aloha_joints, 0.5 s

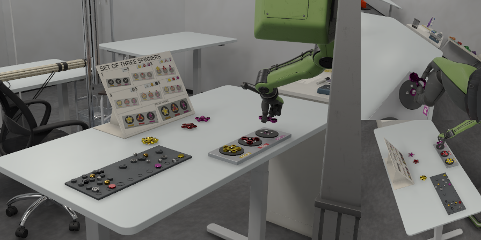R joints -9 42 67 -58 102, 314 -605 67, 9 -7 -99, -7 -100 6, 12, tips 18 28 106, 17 66 108, 6 45 63, -10 43 55. Torso joints 908. Camera -288 1113 668, 47 -82 -32, -87 -50 0
[-0.160, 0.724, 1.168, -1.016, 1.784, 0.13, 0.018, 0.028, 0.106, 0.017, 0.066, 0.108, 0.006, 0.045, 0.063, -0.010, 0.043, 0.055, 0.908]

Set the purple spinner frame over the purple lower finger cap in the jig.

[-0.124, 0.702, 1.101, -0.976, 1.752, 0.00, 0.019, 0.036, 0.103, 0.019, 0.056, 0.104, 0.006, 0.045, 0.063, -0.010, 0.043, 0.055, 0.908]
